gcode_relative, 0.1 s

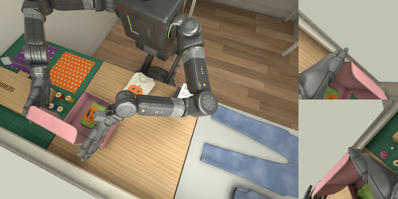R 650 -61 273, 25 93 -27, 82 -36 -45, 30, tips 55 104 74, 27 143 97, 4 153 102, -18 146 96, -40 123 85. L 651 88 274, 43 -86 -27, -73 -51 46, 29, tips 55 -104 74, 27 -143 97, 5 -153 102, -18 -145 97, -40 -122 85. Base. Camera 565 353 779, -30 -21 -93, -54 84 -1

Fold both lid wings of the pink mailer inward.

T1 G91 G1 X0.0 Y0.0 Z0.0 A0.0 B0.0 C0.0 S29.8
T2 G91 G1 X0.0 Y0.0 Z0.0 A0.0 B0.0 C0.0 S28.6
T2 M100 (little) -0.3 -1.0 -0.4
